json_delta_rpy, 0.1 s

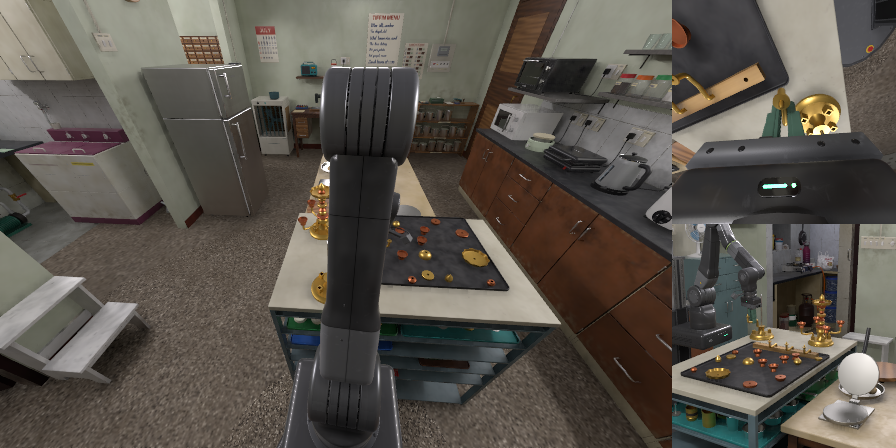R 449 -65 124, 4 11 -99, -95 32 -1, 9. Base. Camera -83 6 679, 79 6 -61, 7 -100 0

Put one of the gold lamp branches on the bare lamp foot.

{"arm": {"position": {"x": -17.4, "y": 15.8, "z": -3.3}, "rotation": {"roll": 0.4, "pitch": 0.4, "yaw": -4.9}, "grip": 0.00}}
